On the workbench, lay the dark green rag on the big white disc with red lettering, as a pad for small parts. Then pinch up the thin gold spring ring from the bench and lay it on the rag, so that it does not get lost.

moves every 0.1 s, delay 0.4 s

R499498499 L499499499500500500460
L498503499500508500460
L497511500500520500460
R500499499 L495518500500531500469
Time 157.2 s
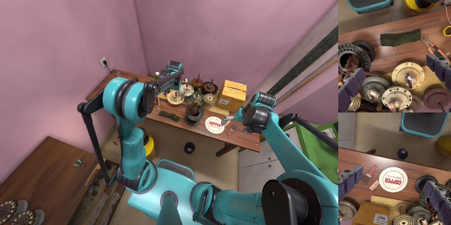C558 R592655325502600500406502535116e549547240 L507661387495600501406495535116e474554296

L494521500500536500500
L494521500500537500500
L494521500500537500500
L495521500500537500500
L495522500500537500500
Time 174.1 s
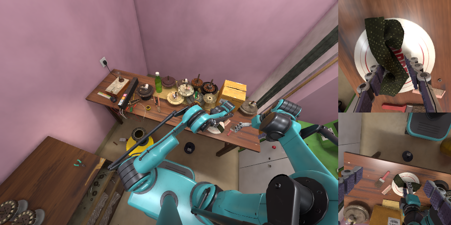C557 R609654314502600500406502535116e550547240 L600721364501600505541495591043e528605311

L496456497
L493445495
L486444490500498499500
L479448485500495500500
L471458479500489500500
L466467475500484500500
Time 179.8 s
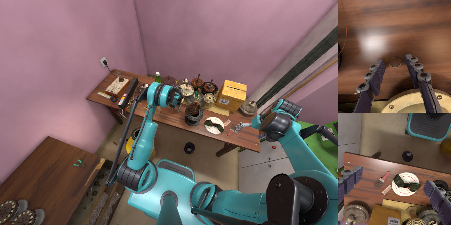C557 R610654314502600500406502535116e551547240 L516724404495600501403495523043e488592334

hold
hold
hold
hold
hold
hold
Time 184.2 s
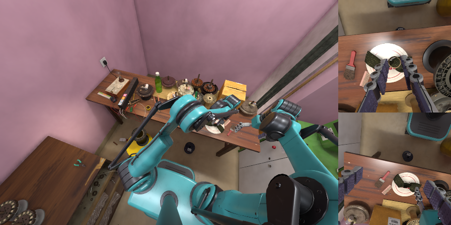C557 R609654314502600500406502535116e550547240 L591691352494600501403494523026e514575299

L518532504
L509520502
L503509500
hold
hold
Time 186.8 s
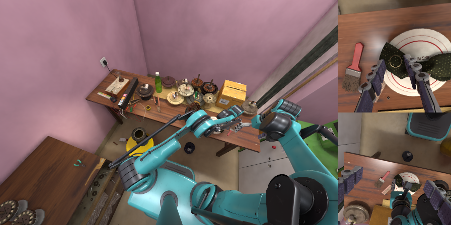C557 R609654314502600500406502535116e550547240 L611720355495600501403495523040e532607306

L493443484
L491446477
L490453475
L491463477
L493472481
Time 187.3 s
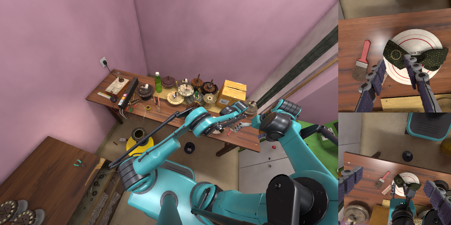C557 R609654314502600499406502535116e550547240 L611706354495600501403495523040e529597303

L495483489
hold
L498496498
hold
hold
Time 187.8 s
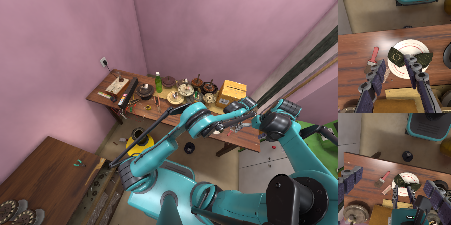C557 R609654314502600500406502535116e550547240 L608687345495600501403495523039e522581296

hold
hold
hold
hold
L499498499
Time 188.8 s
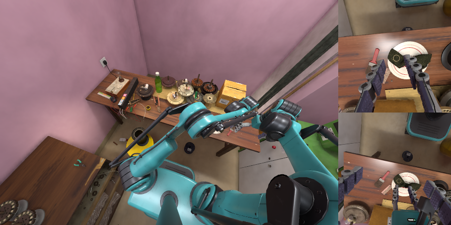C557 R609654314501600500406501534116e550547240 L607685344495600500403495523039e521580296

done
